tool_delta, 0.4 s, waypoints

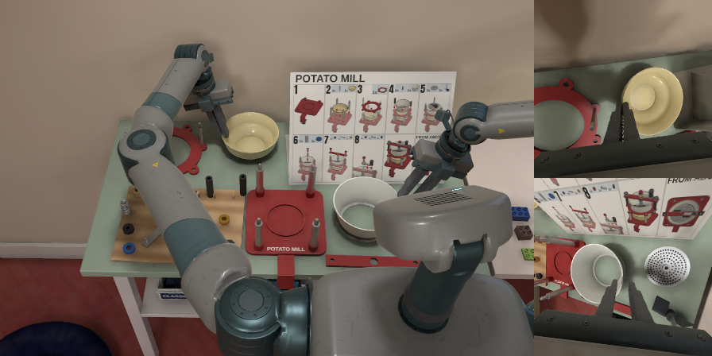R 355 1021 816, -31 95 1, 95 31 -2, 26. L -106 1071 1077, 25 97 0, 97 -25 -1, 3. Base. Camera 1131, 1 76 65, 100 -1 0

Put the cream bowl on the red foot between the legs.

R500500500 L454530391500500500497 B500500500
